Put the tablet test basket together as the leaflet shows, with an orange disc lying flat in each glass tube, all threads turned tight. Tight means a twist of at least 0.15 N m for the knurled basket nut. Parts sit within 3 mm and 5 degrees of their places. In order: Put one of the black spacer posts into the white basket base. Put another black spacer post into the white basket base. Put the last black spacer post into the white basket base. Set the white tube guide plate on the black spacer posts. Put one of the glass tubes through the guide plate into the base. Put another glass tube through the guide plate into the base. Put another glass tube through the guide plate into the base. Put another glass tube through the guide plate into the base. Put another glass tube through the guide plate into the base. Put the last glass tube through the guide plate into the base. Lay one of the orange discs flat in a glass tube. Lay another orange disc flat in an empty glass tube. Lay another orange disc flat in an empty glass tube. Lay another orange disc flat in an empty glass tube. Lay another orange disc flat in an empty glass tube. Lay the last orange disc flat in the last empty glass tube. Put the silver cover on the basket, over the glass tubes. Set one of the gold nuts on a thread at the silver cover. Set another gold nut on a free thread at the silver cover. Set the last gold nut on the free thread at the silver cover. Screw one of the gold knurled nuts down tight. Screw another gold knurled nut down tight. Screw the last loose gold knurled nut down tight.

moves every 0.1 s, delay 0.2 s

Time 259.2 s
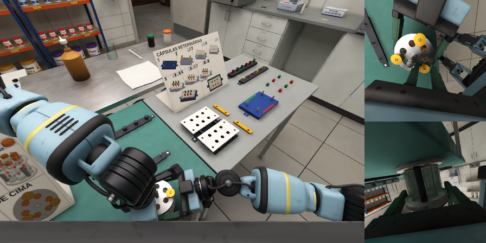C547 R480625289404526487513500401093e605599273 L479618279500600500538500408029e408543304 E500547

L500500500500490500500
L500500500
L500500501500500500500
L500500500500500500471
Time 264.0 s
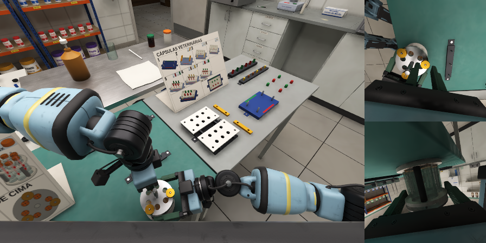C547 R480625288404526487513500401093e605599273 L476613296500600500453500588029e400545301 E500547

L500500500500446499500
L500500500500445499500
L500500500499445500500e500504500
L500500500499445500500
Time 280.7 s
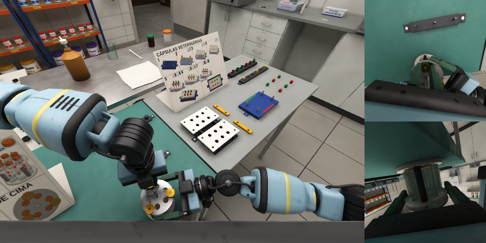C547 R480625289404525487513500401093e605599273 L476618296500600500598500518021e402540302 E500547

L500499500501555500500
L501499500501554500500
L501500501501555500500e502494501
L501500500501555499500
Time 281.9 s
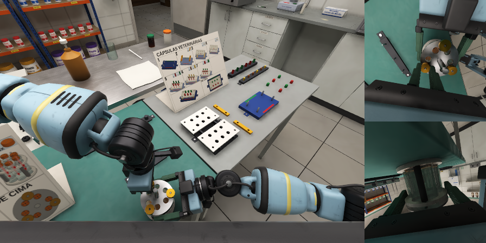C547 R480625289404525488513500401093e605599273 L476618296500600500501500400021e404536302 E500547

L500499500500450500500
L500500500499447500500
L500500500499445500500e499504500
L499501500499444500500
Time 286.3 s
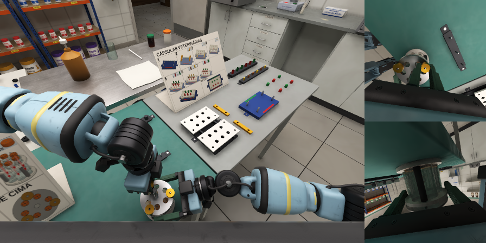C547 R480625288404526487513500401093e605599273 L476618296500600500523500597021e401544301 E500547

L500501501501555500500
L500501501501555500500
L500501501502555500500
L500501501502554500500e503493501
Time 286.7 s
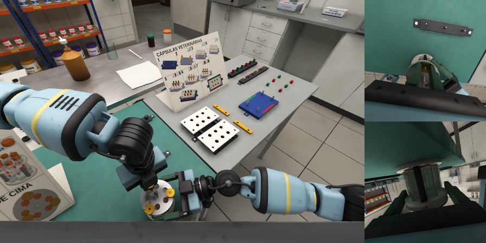C547 R480625289404525487513500401093e605599273 L476618296500600499588500548021e402541302 E500547

L500501501501555500500
L501501501501555500500
L501501501501555500500e503494501
L501501501501555500500
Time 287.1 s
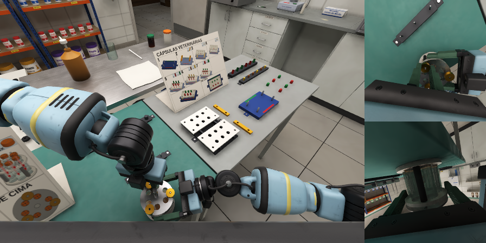C547 R480625288404525487513500401093e605599273 L476618296500600500594500467021e402538302 E500547

L501501500501555500500
L501501500501555500500e503494500
L501501500501552500500
L501501500501532500500
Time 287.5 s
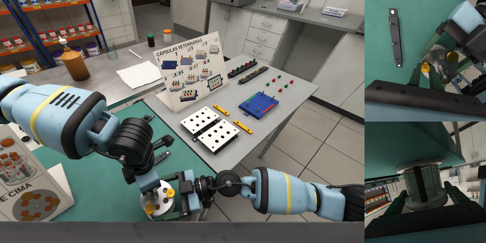C547 R480625288404526487513500401093e605599273 L476618296500600500539500408021e403536302 E500547

L501501500501511500500
hold
hold
L501501500500487499510
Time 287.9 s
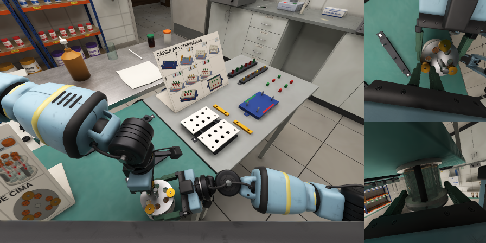C547 R480625289404525488513500401093e605599273 L476618296500600500500500400021e404535302 E500547

L501501500500473499508
L500501500500460500500e499502501
L500500500500450500500
L500499500500446500500
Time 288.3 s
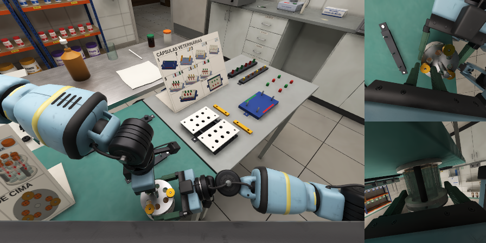C547 R480625289404526487513500401093e605599273 L476618296500600500527500404029e403536302 E500547

L500499500500445500500
L500500500499445499500e498504499
L500501500499445499500
L499500500499445500500
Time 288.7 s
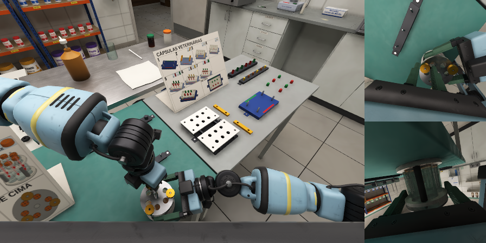C547 R480625288404526487513500401093e605599273 L476618296500600500589500454029e403538302 E500547

L499500500499446500500e499505499
L500500500500445500500
L500500500500445500500
L500501500499445500500e498506500
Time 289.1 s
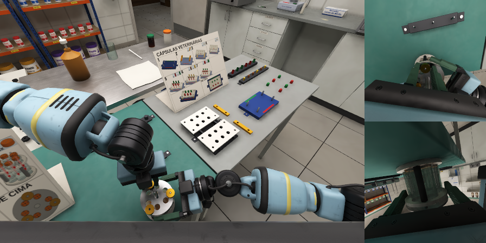C547 R480625289404526487513500401093e605599273 L476618296500600500594500535029e402540302 E500547

L500500500500445499500
L500500500500445499500
L500500500499445500500e499505499
L500500500499445500500
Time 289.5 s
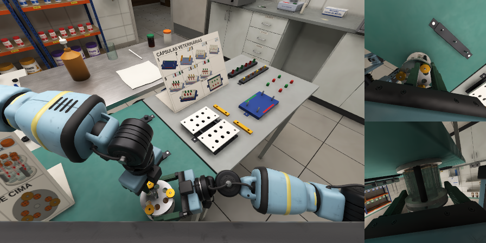C547 R480625288404525487513500401093e605599273 L476618296500600500536500593029e401542301 E500547

L501500500500445500500
L500501499500446500500e499506500
L500500500500446500500
L500500500500445500500
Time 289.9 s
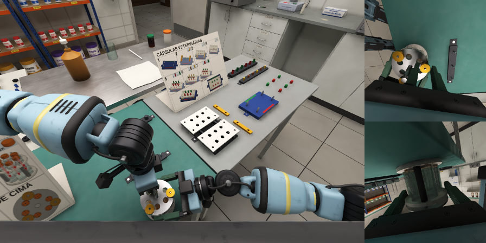C547 R480625289404525487513500401093e605599273 L476618296500600500455500589029e400546301 E500547

L500500500499445499500e498506499
L500500500499445499500
L499500500500445500500
L499500500500445500500e499506499
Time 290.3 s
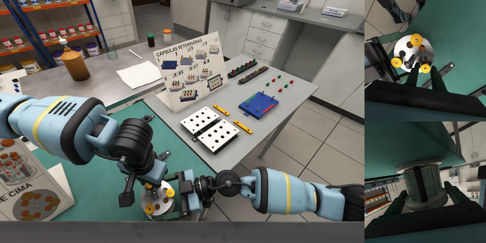C547 R480625288404525487513500401093e605599273 L476618296501600500404501527029e400548301 E500547

L500500500499449500500
L500501500499469500500
L500500500500489500500
hold
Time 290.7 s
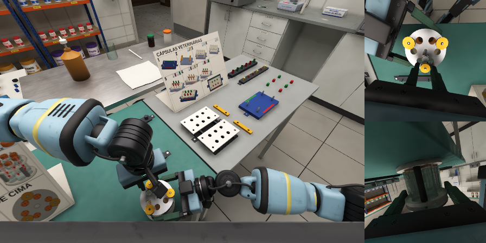C547 R480625288404526487513500401093e605599273 L476618296500600500412500453029e399551300 E500547

hold
L500500500500500500471
hold
hold
hold
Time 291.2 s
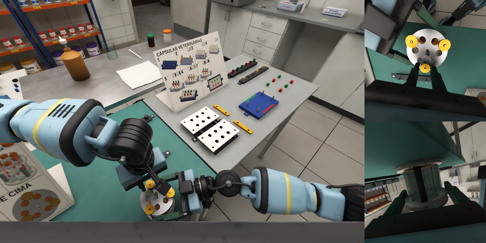C547 R480625288404526487513500401093e605599273 L476618296500600500414500449029e399552300 E500547

L500501500500502500500
L500501500500511500500
L500501500500523500500
L500500500500537500500e502493501
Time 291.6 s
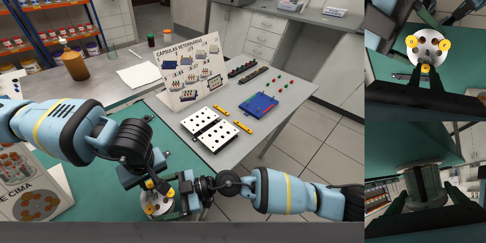C547 R480625288404526487513500401093e605599273 L476618296500600500413500450021e399552300 E500547

L500500500501548500500
L500500500501552500500
L500500500501552501500e502492501
L500500500501552501500
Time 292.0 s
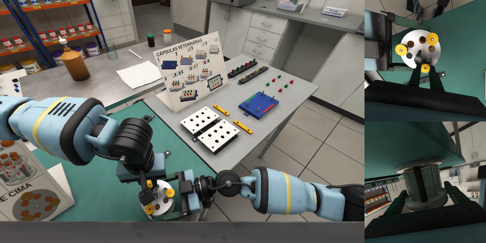C547 R480625288404525487513500401093e605599273 L476618296500600500400500500021e399549301 E500547

L500500500501553500500
L500500500501553500500e502493502
L500500500501552500500
L500500500501553500500
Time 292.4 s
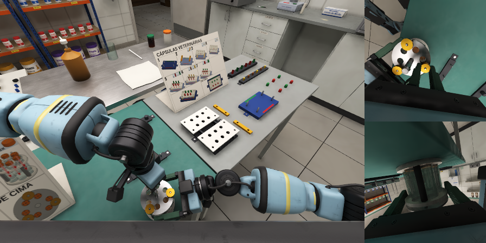C547 R480625289404526487513500401093e605599273 L476618296500600500430500572021e400547301 E500547

L500500500501553500500e502492501
L500500500501552500500
L500500500501553500500
L500500500502553500500
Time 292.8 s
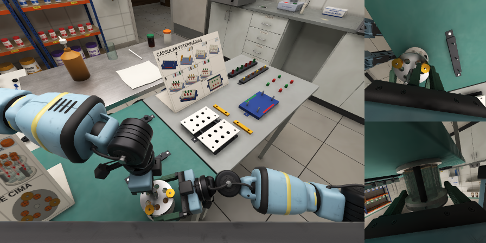C547 R480625288404526487513500401093e605599273 L476618296500600499502501600021e401544301 E500547

L500500501502553500500e503492500
L500500501501553500500
L500500500501553500500
L500500500501553500500
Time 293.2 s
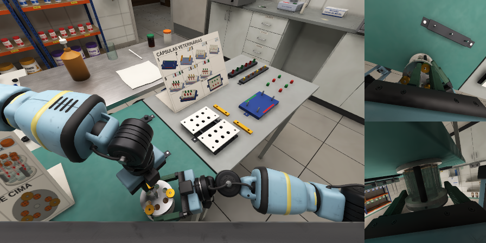C547 R480625288404526487513500401093e605599273 L476618296500600500574500567021e402541302 E500547

L500500500501552500500e503493501
L500500500501552500500
L500500500501553500500
L500500500501554500500
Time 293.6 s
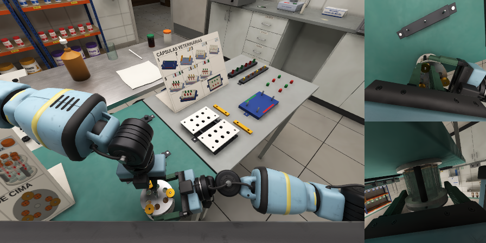C547 R480625289404525488513500401093e605599273 L476618296500600500600500495021e402539302 E500547

L500500500501554500500e504493501
L501500500501553500500
L501500500501550500500
L500500500501532500500
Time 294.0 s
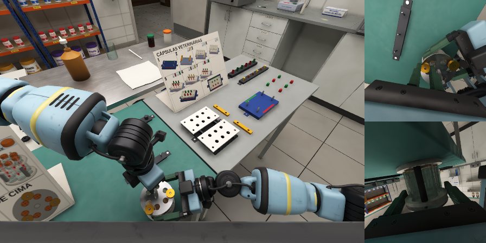C547 R480625288404525488512500401093e605599273 L476618296500600500566500425021e403537302 E500547

L500500499500512500500
hold
hold
L500500499500502500510
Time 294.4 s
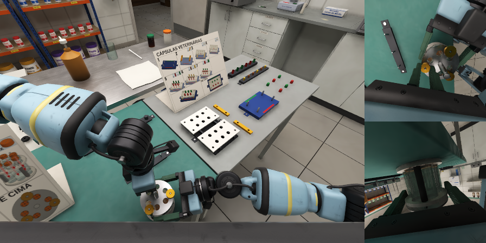C547 R480625288404525489512500401093e605599273 L476618296500600500525500403021e403536302 E500547

L500500499500502500508
hold
hold
L500499500
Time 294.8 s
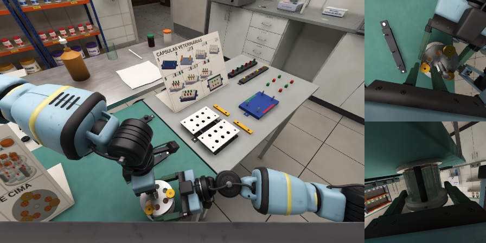C547 R480625288404526488513500401093e605599273 L476618296500600500524500403031e403536302 E500547

L500492500
L500484500
L500476500e498482496
L500471500
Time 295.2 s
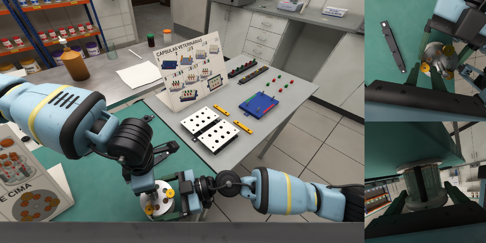C547 R480625288404525487513500401093e605599273 L476617296500600500523500403029e403535302 E500547

L500476500
L500485500
L499493500
hold
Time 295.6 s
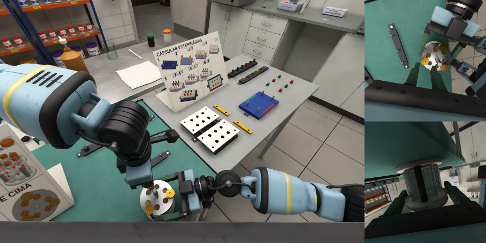C547 R480625288404526487513500401093e605599273 L476606296501600500523500403029e402528300 E500547

hold
hold
R500500500500500500517 L500500500500500500540
L500500500500500500540
L500500500500500500540
